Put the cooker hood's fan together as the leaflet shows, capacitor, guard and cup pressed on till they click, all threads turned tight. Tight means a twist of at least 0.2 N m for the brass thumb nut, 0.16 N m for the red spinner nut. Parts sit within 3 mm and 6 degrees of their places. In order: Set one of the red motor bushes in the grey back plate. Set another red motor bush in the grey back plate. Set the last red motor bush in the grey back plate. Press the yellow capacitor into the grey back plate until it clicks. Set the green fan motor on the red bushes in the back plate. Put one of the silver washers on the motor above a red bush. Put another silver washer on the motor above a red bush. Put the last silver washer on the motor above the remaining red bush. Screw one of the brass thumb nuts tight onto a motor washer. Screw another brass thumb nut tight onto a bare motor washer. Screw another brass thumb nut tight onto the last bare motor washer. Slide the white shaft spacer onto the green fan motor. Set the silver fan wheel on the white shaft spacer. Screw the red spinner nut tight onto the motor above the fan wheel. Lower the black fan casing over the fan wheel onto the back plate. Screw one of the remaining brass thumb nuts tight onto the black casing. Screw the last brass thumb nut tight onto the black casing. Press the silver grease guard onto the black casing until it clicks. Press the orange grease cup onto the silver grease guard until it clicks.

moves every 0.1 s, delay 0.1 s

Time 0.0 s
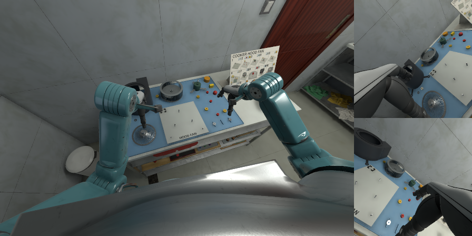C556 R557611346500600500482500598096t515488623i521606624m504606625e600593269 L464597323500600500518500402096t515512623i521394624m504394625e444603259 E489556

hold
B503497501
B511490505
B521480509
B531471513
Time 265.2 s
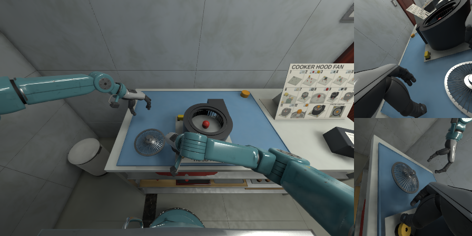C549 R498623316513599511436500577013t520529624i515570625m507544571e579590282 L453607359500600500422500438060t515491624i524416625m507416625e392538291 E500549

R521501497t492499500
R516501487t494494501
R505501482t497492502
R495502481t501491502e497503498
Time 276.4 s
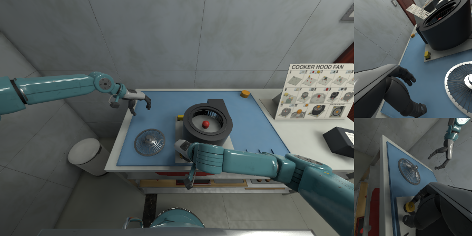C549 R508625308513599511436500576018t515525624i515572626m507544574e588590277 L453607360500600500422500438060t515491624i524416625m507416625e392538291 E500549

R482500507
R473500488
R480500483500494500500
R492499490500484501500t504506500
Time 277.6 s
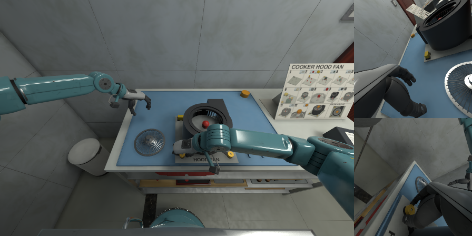C548 R504625308503598517401500517015t516525625i515566626m507544574e597576283 L453607359500600500422500438060t515491624i524416625m507416625e392538291 E500549

Rt500512497i501490497m500500499
Rt502522494i503479493m500500497
Rt502525491i504474490
Rt502520494i504478492m500500497
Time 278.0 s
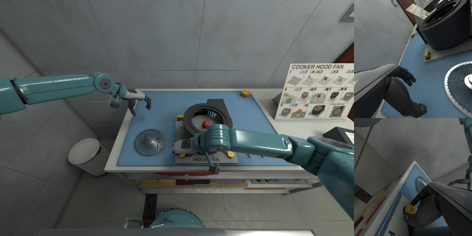C549 R504625308503598517401500517009t516530624i515564625m507544572e597576283 L453607359500600500422500438060t515491624i524416625m507416625e392538291 E500549

Rt502523492i505475490m500500497
Rt502526490i505472488m500500497
Rt503528489i503471487m500500497
Rm500500497
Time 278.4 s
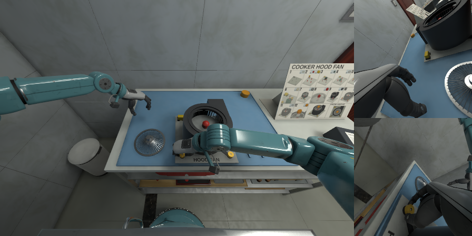C549 R504625308503598517401500517008t512530624i518563625m507544568e597576283 L453607359500600500422500438060t515491624i524416625m507416625e392538291 E500549

Rt507525490i502475489m500500497
Rt508528489i505473488m500500497
Rm500500497
R501500500500506500500m500501498
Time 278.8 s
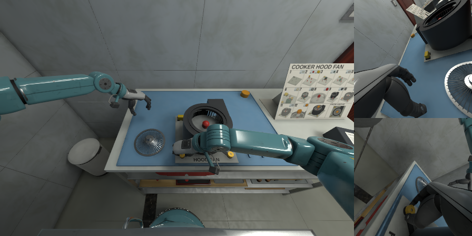C549 R504625308503598517401500517008t513530624i517563625m507544564e597576283 L453607359500600500422500438060t515491624i524416625m507416625e392538291 E500549

R500500500500513500500i504472487
R500500500500518500500
R500500500500519500500t508527489i504473488
R500500501500519500500t508526489i505474489
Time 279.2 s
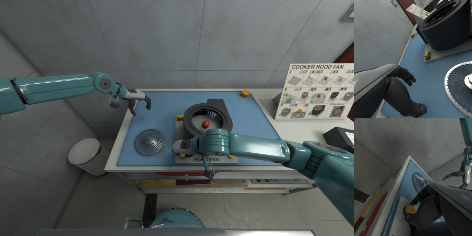C549 R504625308507599516408500539009t513530624i515563625m507545563e595581281 L453607359500600500422500438060t515491624i524416625m507416625e392538291 E500549

R500500500500519500500t508528488i505473488
R500500500500520500500
R500500500500520500500
R500500500500519500500
